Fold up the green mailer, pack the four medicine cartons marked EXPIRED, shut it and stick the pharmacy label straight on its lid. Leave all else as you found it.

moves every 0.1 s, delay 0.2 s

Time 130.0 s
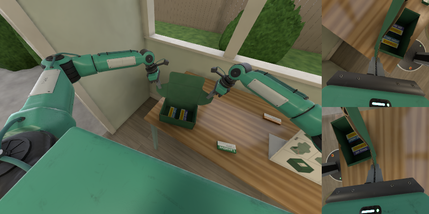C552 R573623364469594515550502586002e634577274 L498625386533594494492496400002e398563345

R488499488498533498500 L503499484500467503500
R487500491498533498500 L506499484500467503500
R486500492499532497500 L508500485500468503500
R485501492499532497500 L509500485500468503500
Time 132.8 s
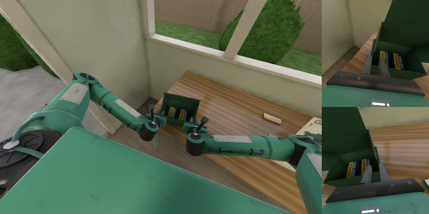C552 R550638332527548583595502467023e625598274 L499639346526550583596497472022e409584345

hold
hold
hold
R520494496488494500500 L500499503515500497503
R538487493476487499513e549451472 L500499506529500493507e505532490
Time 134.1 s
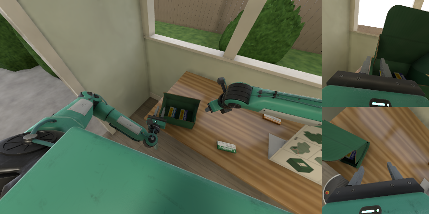C552 R573615340507592539592478534079e644555265 L500637355528493596596500472029e407604336

R486481519476469504500 L502498510
R482484519477469505509 L500499503500500500490
R479485518478469506500 L500499499
R477486518479472506503 L500499498500500500492
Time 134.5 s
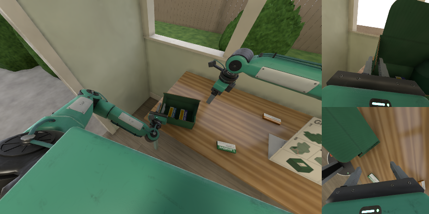C552 R569605350494600505565500576097e636546276 L501637361529492596596500471009e407602337

R472491517484479504500
R465497516490486503500
R458503514495493501500
R454507513e457505524
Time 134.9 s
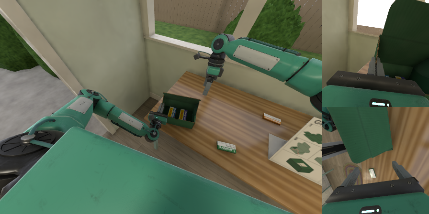C552 R556601359490596472530530591101e613548296 L502637361529492596596500471002e407602337

R459507511e464502517
R467505509
R475504507
R481503505
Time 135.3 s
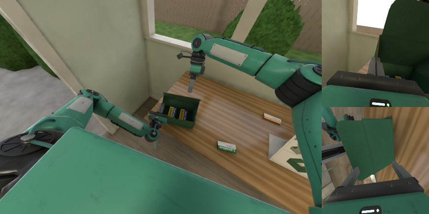C552 R540603364490595470528531591101e600549303 L502636361529492595596500471002e408601337

R490501502
hold
R501499498
hold
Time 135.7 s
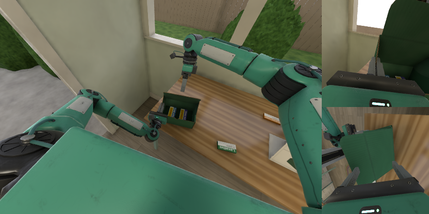C552 R533604366490595471528531591101e592550307 L502636361529492595596500471002e408601337

hold
R500499499
R498503493500499500500
R495511484500498500500
R494518478500498500500
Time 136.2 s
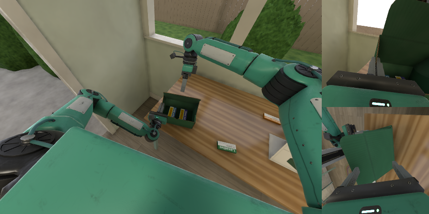C552 R532604366490595471528531591101e592551306 L502636361529492595596500471002e407601337

R494521477e510508496
R495523480502500500493e510508497
R497526484505500499500
R499527489512500497488
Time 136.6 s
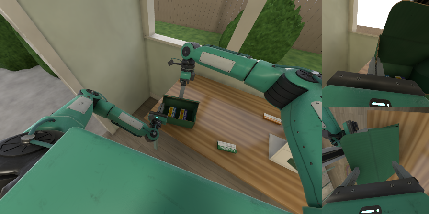C552 R530611359491595470526531591100e596553305 L502637361529492595596501471002e407602337

R501524495521500494500
R503520501529500491483
R503516505533500490500
R502510506527499493500
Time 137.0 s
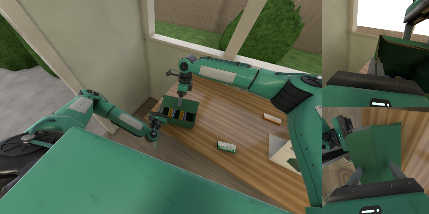C552 R529622355496599488528513595083e602556303 L502637360529491595596500471002e408602337

R501504502512499497500e502496499
R501498498496500501517e498499501
R500494494480500505500e494506503 Le500499501
R499486493469500509527e489512506 L500500499500500499510
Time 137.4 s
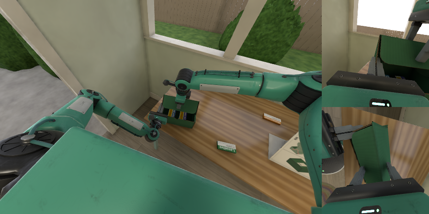C552 R529627356506597522527477594066e605552301 L502637361528492596596501472002e408602337

R498477495465500510500e482512509 L500499499500499499508
R499476497472500509500e481509509 L499500494500499499515
R499487498486500505500 L496500485
L491500476497500502506
